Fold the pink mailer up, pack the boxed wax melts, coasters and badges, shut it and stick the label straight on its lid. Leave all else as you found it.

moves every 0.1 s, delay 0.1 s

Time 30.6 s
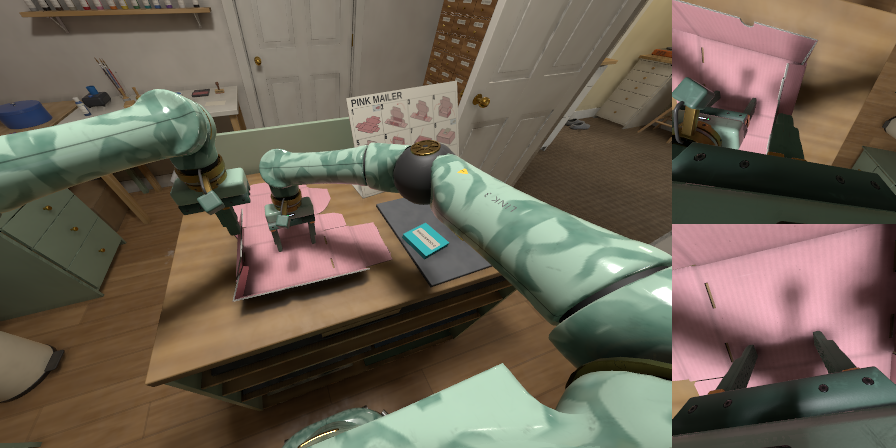C547 R475620344504599485404500471047e537547323 L447584326503600501404503474000e395530272 E482547

R537451489502501507461 L512487487501522498540
R547456479502502507500 L525504476501540496540
R551464472501502506500 L529514472502549496540
R553471468501502506500 L529517473502552496540
R553480461501501506500 L526523476502551496529
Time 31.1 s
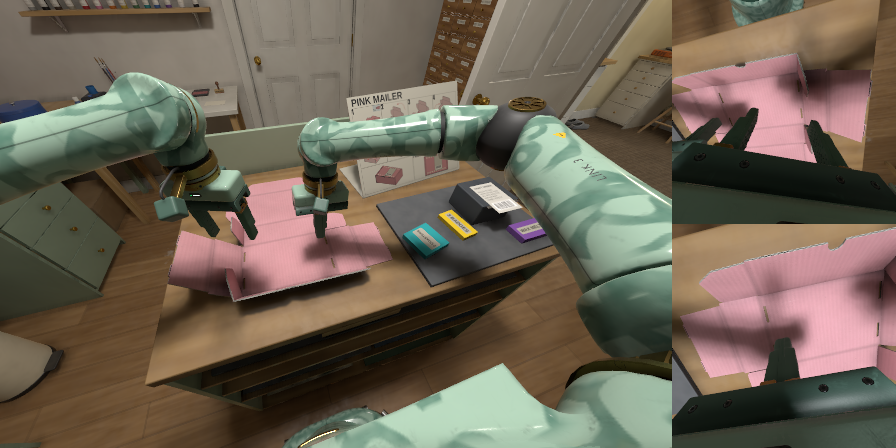C547 R496599335492599489404489473000e574533324 L455582316508600500406508533094e394536271 E482547

R550490454501501507500 L522531480501551495500e507543503
R541506451501502506500 L514538488501551495500e508549500
R532523453501502506500 L506543496502548496500e510549497
R519541469500501506500 L502547502502532497500e510545494
R507550487500501506500 L500549505501514499500e510539493
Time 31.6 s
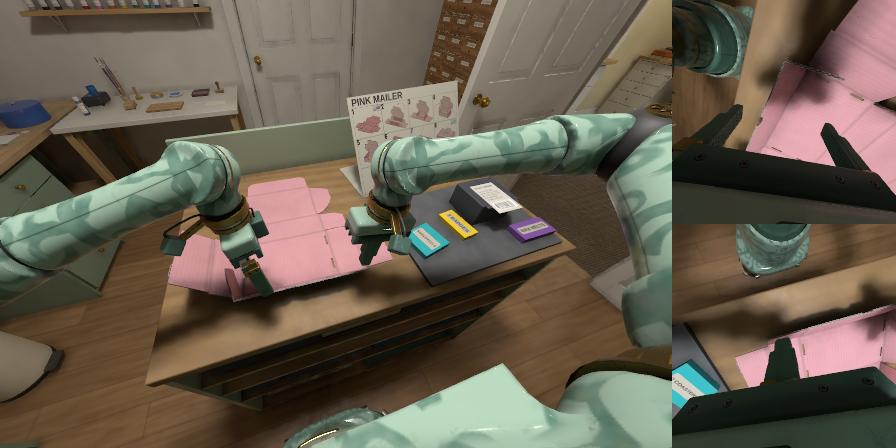C547 R517602312480598493406478474000e600539313 L463601310513599493468511594110e399560271 E482547

R501535496500501504500 L499542506e508530493
R499513501 L499532504500500500500
R497505512 L499524501
R494507524500500501500 L499520500
R491499531500500502500 L499513500
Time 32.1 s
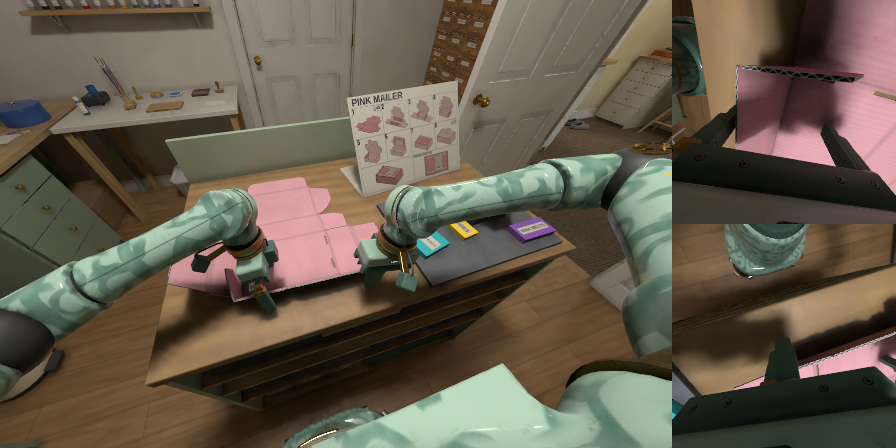C547 R517615315475597493407474475000e600545313 L463618313513599493475510596109e401571268 E482547

R488489532499500503500
R482489529499500504500 L500511499
R478488521499500504500
R474489512499500504500
R472491507499501504500
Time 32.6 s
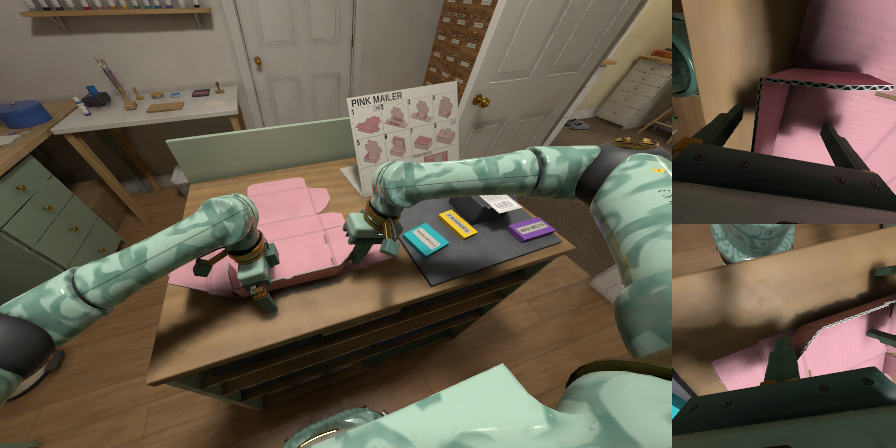C547 R509610328469595491409468475000e593544317 L463619313512599497474506596108e401571268 E482547

R472496501499501504500
R472499495499500504500
R474503489499500504500
R478506486499500504500
R484509482499500504500
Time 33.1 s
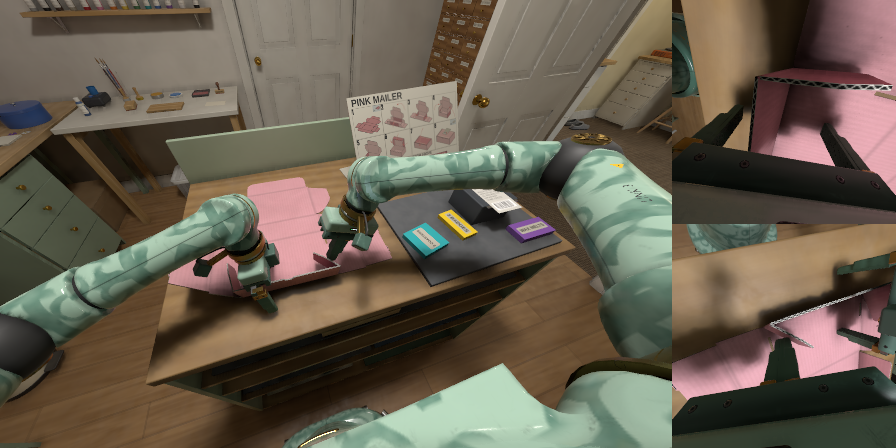C547 R494609325463592490411461476000e585546321 L463619313512599497474506596108e401571268 E482547

R491508485
R505498507501499498500
R519487533502498492500
R526484547503497488500
R526488551504496486500
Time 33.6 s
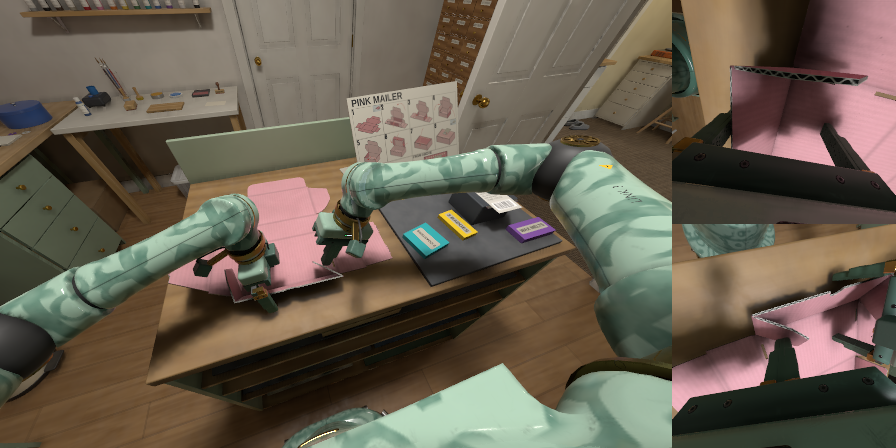C547 R497607329467594491410466474000e584543321 L463619313512599497474506596108e401571268 E482547

R523496553505496486500
R520504554505496485500
R518510555505496485500
R516514554505497486500
R511522548504498490500
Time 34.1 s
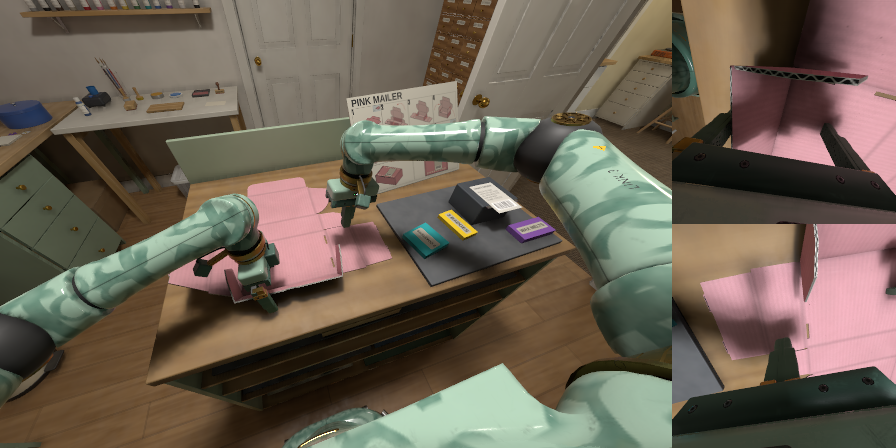C547 R508607356493600497406492466000e573540325 L463619313512599497474506596108e401571268 E482547

R505529540502499494500
R502529525
R500524512
R500516505
R500510503501500500500
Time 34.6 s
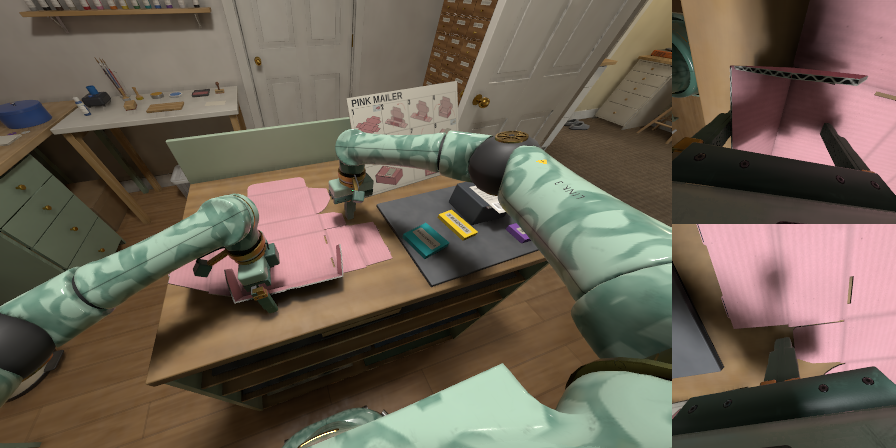C547 R510620370500600499407500464000e563548325 L463619313512599497474506596108e401571268 E482547

R500505502
hold
hold
R495501503500499500500 L500511499
R491500504500498500500 L500512499
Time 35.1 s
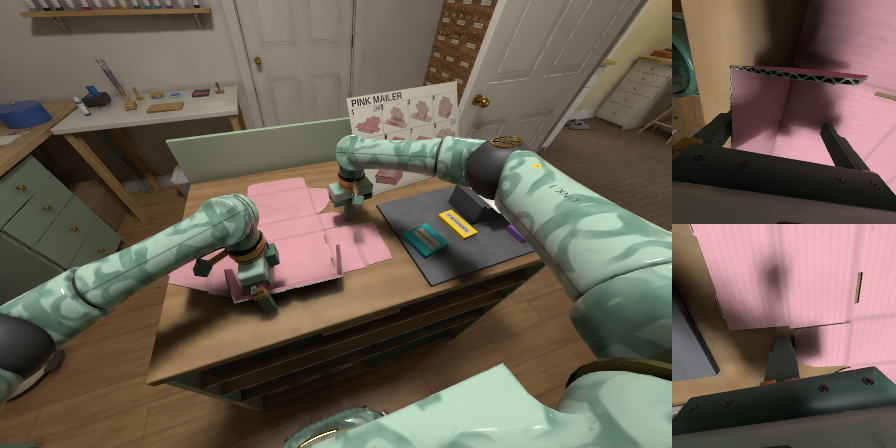C547 R510621371500600500407500464000e563549325 L463619313512599497474506596108e401571268 E482547

R491500503
R493500502501500501500
R494500501508500503500
R495500500515500505500e524492499
R497499498518500506500
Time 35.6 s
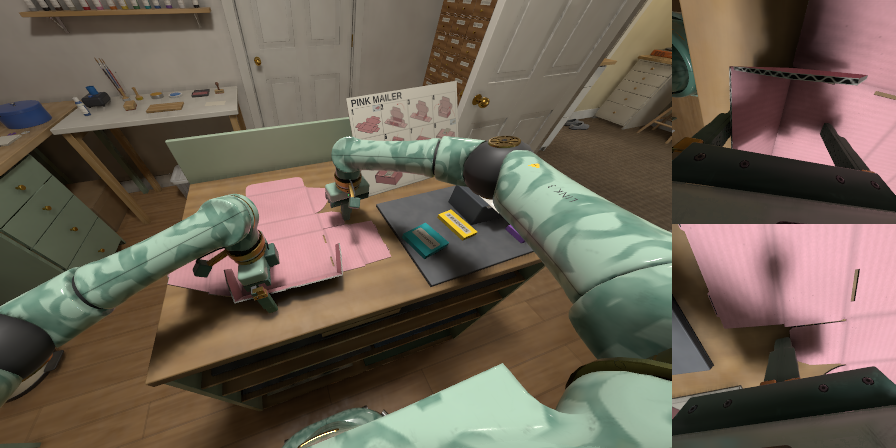C547 R508621372498599513407503464000e565547325 L463619313511599498473505596108e401571268 E482547

R497498497516500507500
R496494497507505513500
R494490496497509520500
R492485496493507521500
R489482495492502519500
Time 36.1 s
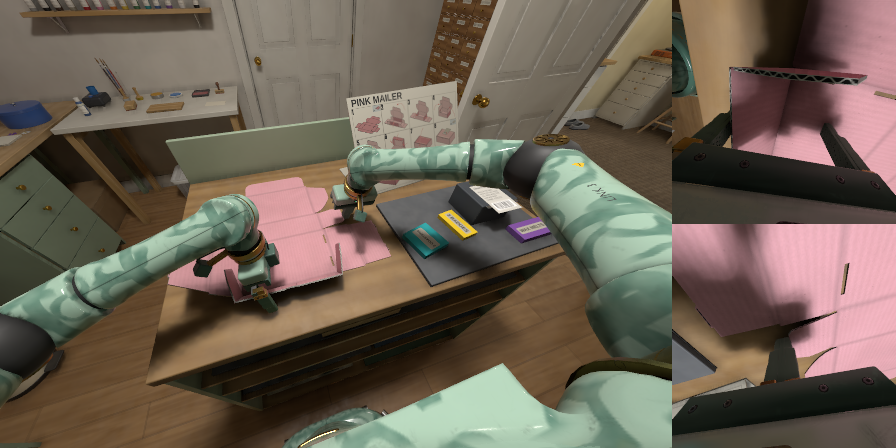C547 R507617371477594525405483473000e579547322 L463619313511599498473505596108e401571268 E482547

R483481494488498516500
R477483493483496513500
R471487493481494511500
R469490493482493508500
R468497492487494504500
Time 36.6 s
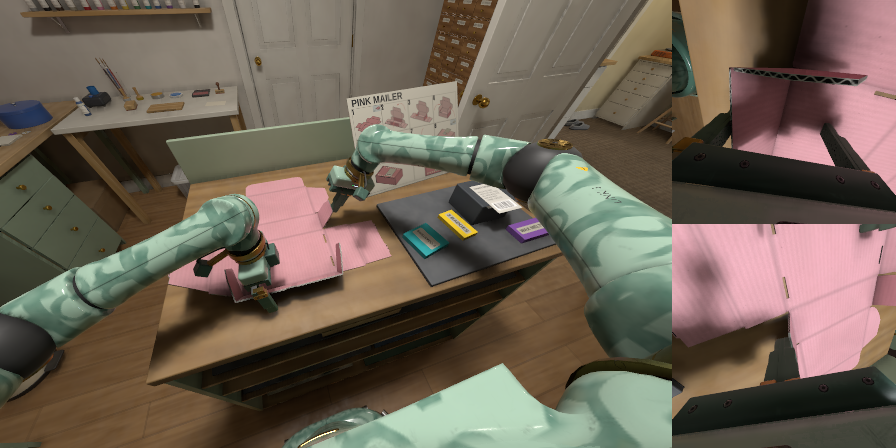C547 R495608367455589496414456475000e574549324 L463619313511599498473505596109e401571268 E482547

R468505492492496500500
R472513493497498494500
R476519495502500488500
R480525496504500485500
R488525497505500485500
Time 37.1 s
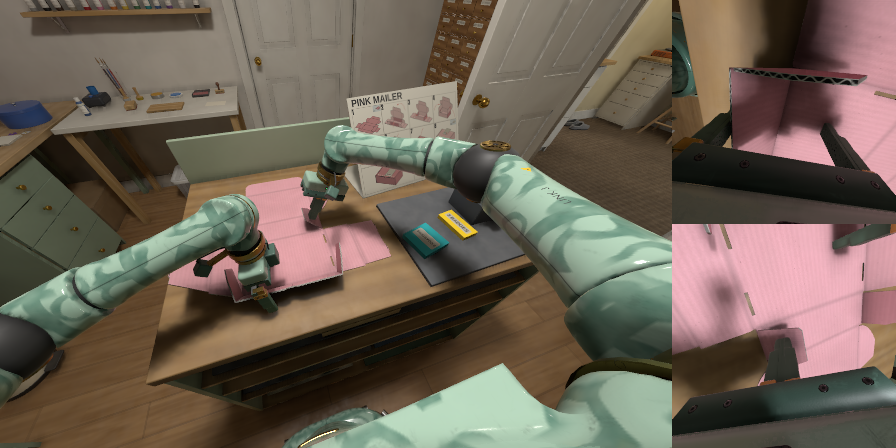C547 R481615363468594490409466474000e555550325 L463619313511599498473505596109e401571268 E482547

R510501500504499488500
R533473503503498492500e523473505
R549466501502497493500
R555475495502497492500
R558489489502497492500
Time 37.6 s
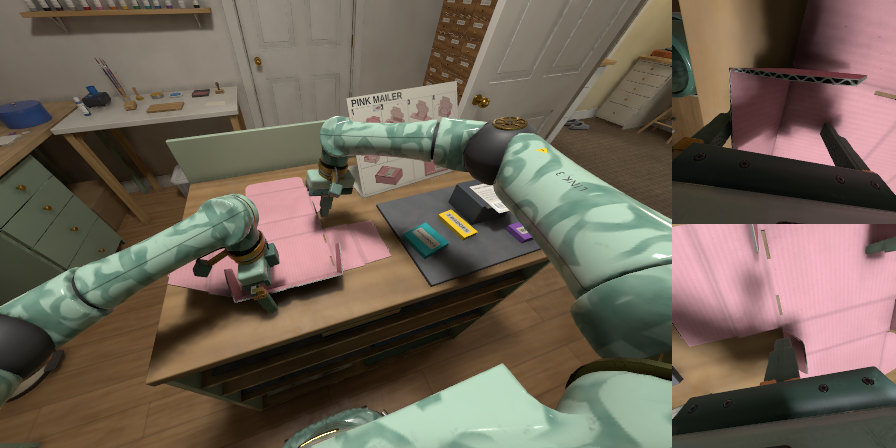C547 R498606362485599496406484469000e565540326 L463619313511599498474505596108e401571268 E482547

R561501485502496491500
R562507483502496491500
R560510483502496492500
R554517487501497494500
R546525491
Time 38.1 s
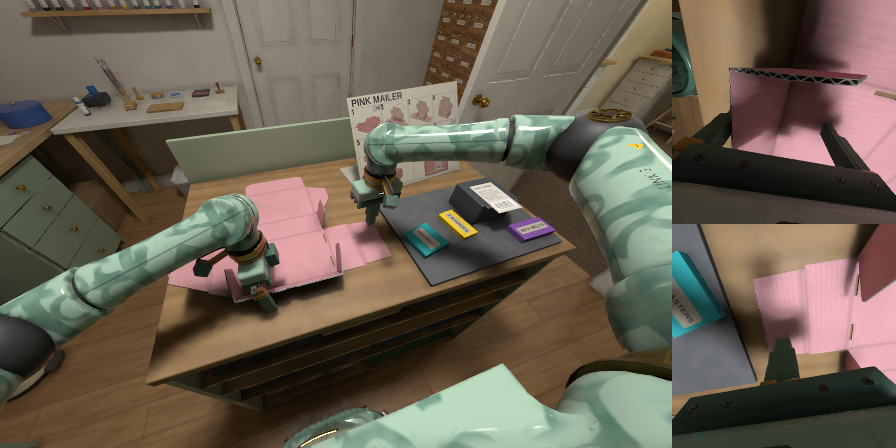C547 R529610353499600500407499463000e590538319 L463619313511599498474505596109e401571268 E482547

R530528496499500498500
R514526499
R504519501
R501510501500500500500
R500504501
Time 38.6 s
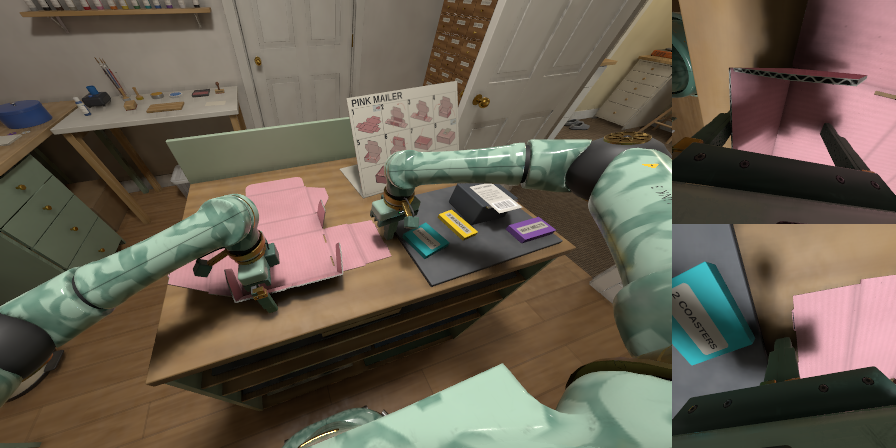C547 R537621352500600500407500463000e595543317 L463619313511599498474505596108e401571268 E482547

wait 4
R499501502
hold
R500502502
hold
hold
R493501504500499500500
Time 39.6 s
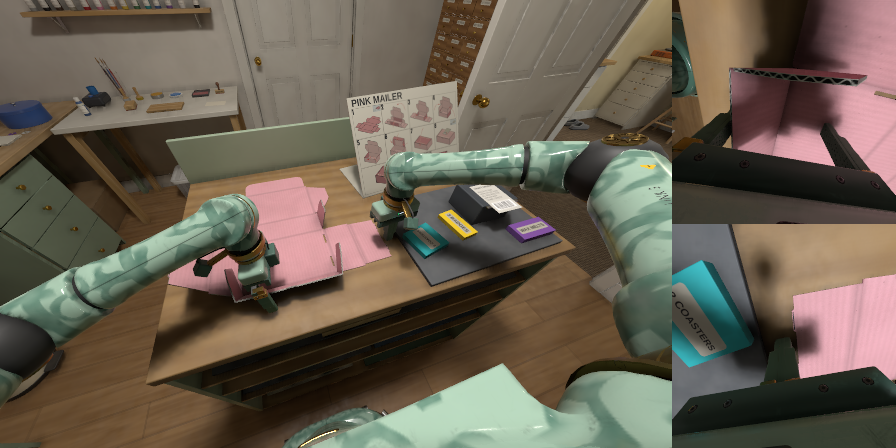C547 R537621352500600500407500463000e595543317 L463619313511599498474505596109e401571268 E482547

R487501506500498500500
R488501505
R493501503501499500500
R494500501508500503500
R494500501515500506500e517498491
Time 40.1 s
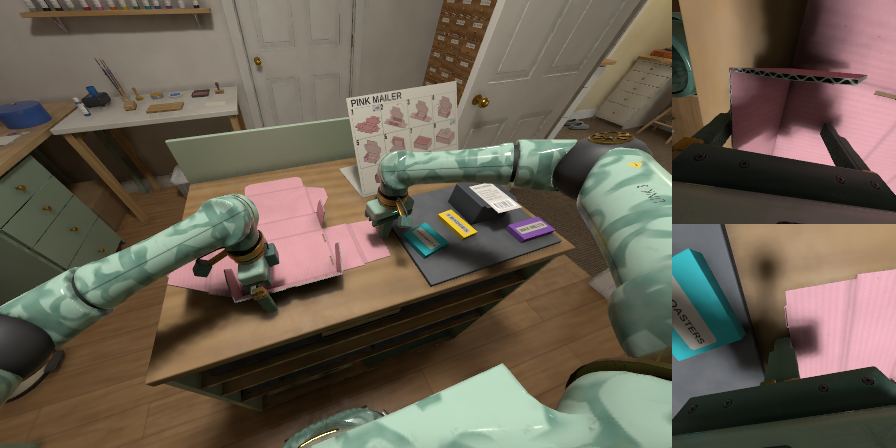C547 R534621354501600502408502461000e593543318 L463619313511599498473505596109e401571268 E482547

R495499500518499507500
R495498499517500508500
R494492498508505513500
R493483497497509518500
R490473496493507520500
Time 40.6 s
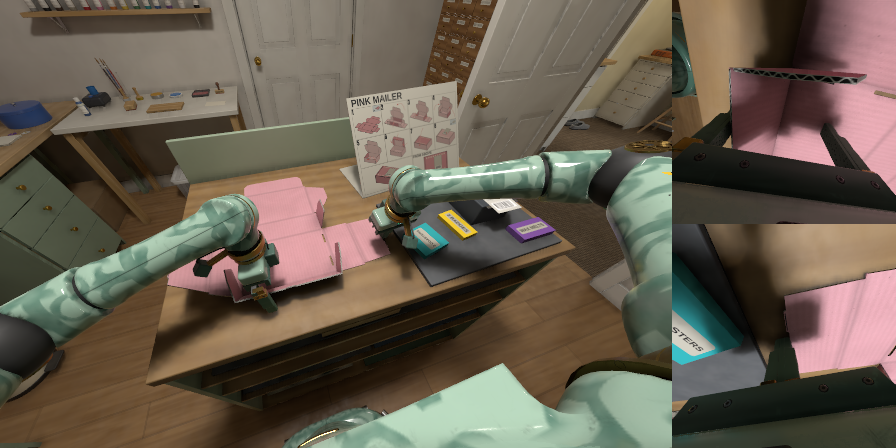C547 R533619354487595527406497467000e604543311 L463619313511599498473505596109e401571268 E482547

R486467496492502519500
R480463494489499513500
R475462493485497507500
R468464492484495501500
R464468491485495496500
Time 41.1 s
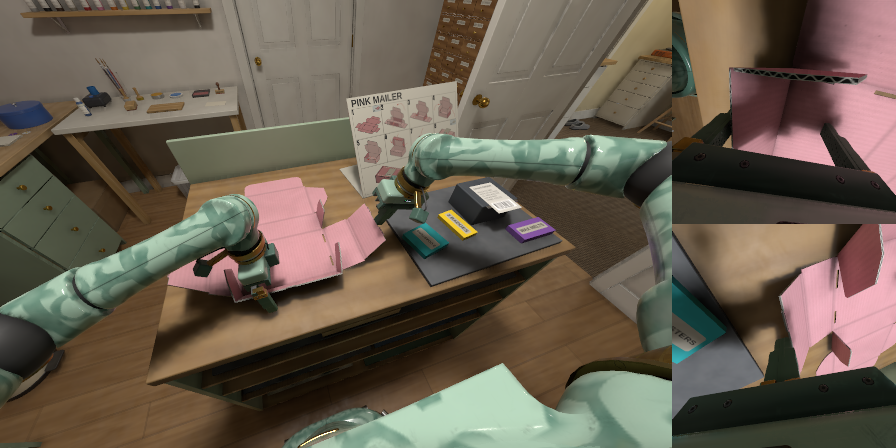C547 R525600351466594508409469473000e603538312 L463619313511599498473505596109e401571268 E482547

R458473489489496492500e455477526 L500512500
R455478487494497490500e448474524 L499512502494501498491
R452486486499498488500 L499512504
R451494487502499487500 L499513505495501498487
R452504487503500486500 L499514507
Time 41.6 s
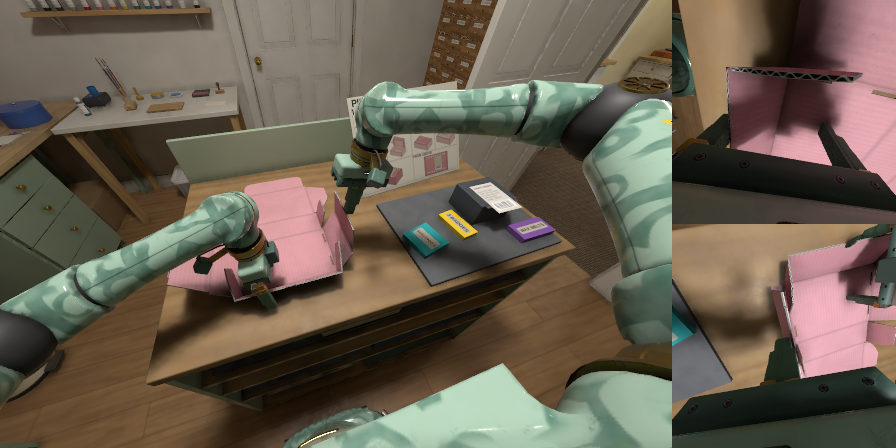C546 R502588344482598495406482471000e575526324 L463619315512599495474508596092e402571269 E482547

R456509489504500487500 L499514506497501498491
R473508495503500493500 L498514507
R492501500501500498500 L499514505496501498492
R509490505
R516480507
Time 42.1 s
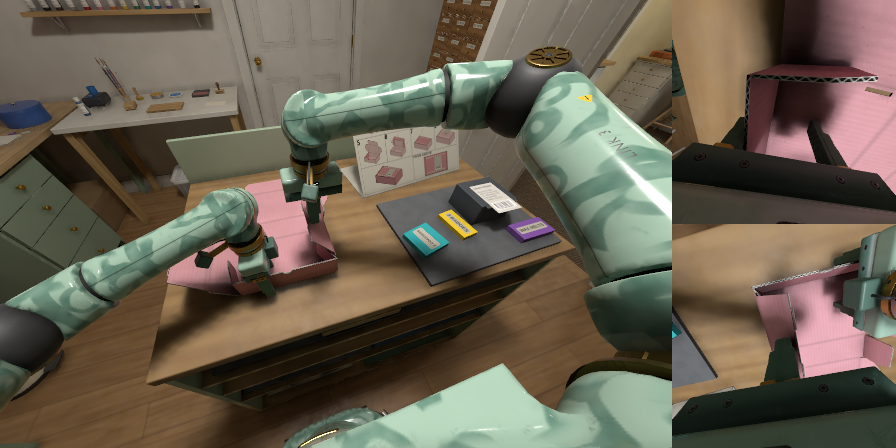C547 R488590340498600499404498471000e559522325 L461619318512599496474507596067e403571270 E482547

R514474507
R507474509499500500540
R498485531499500499540
R491502554498500499540
R489522562497500498511
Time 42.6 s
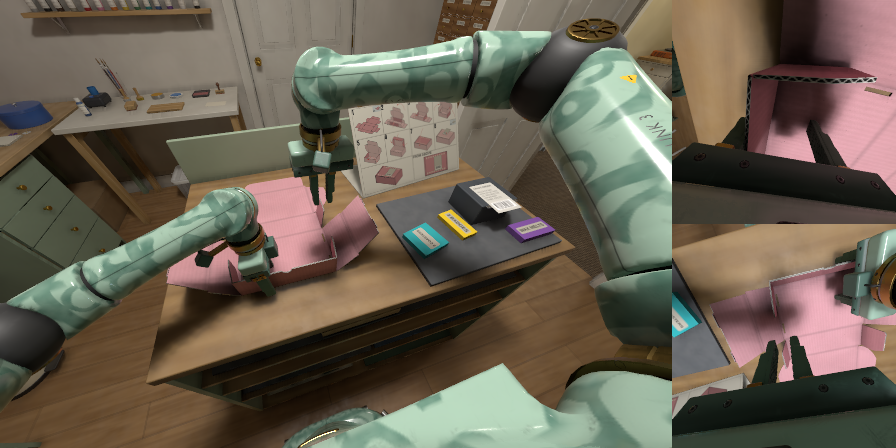C546 R492579349498600499404497471042e558519324 L462619318512599496474507596067e403571270 E482547

R491537557
R494551544499499498500
R496559531499500498500
R498557517499500498500
R499549507500500499480
